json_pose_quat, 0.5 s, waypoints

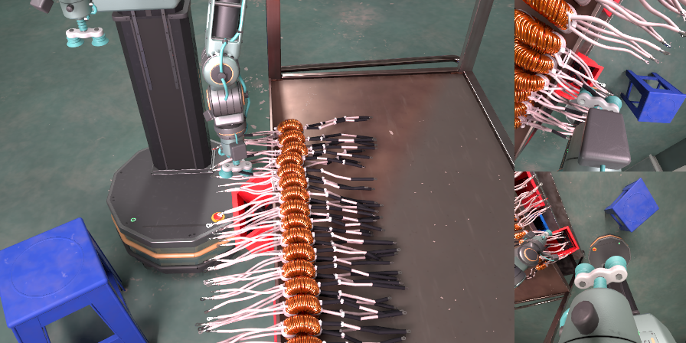R 459 6 370, 0 0 -100, 0 -100 0, 40. L 510 273 51, 20 7 -98, 36 -93 1, 40. Camera 1309 352 847, -71 -3 -70, 0 100 -4
{"right": {"position": [0.459, 0.006, 0.370], "rotation": [0.000, 1.000, 0.000, 0.000], "gripper": 0.040}, "left": {"position": [0.510, 0.273, 0.051], "rotation": [0.016, -0.977, -0.183, -0.106], "gripper": 0.040}}

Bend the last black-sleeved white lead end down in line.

{"left": {"position": [0.510, 0.272, 0.041], "rotation": [0.129, -0.971, -0.170, -0.104]}}
